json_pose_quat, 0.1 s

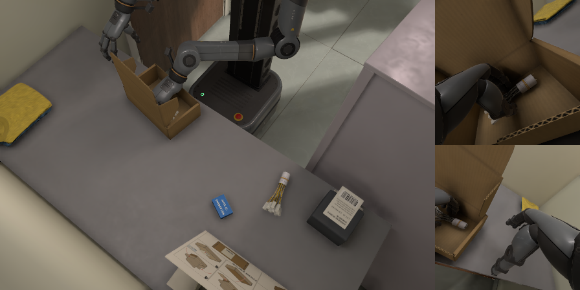R 504 -169 142, 1 9 -100, 99 -16 0, 96, tips 17 -13 122, 29 102 125, 6 107 125, -18 107 121. L 560 20 22, 15 -8 -98, -98 9 -16, 41, tips 18 -19 122, 26 -77 124, 6 -77 124, -15 -79 121. Base. Camera 1022 601 1146, -37 -26 -89, -59 81 1
{"right": {"position": [0.504, -0.169, 0.142], "rotation": [0.031, -0.760, -0.648, -0.035], "gripper": 0.096, "thumb": [0.017, -0.013, 0.122], "index": [0.029, 0.102, 0.125], "middle": [0.006, 0.107, 0.125], "ring": [-0.018, 0.107, 0.121]}, "left": {"position": [0.560, 0.020, 0.022], "rotation": [0.029, -0.670, 0.737, -0.082], "gripper": 0.041, "thumb": [0.018, -0.019, 0.122], "index": [0.026, -0.077, 0.124], "middle": [0.006, -0.077, 0.124], "ring": [-0.015, -0.079, 0.121]}, "base": [0.000, 0.000, 0.000]}

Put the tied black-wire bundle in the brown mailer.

{"right": {"thumb": [0.017, -0.012, 0.122], "index": [0.029, 0.107, 0.123]}, "left": {"position": [0.559, 0.021, 0.018], "rotation": [0.029, -0.670, 0.737, -0.081], "gripper": 0.060, "thumb": [0.017, -0.004, 0.123], "index": [0.027, -0.081, 0.124], "middle": [0.006, -0.082, 0.124], "ring": [-0.016, -0.081, 0.121]}}
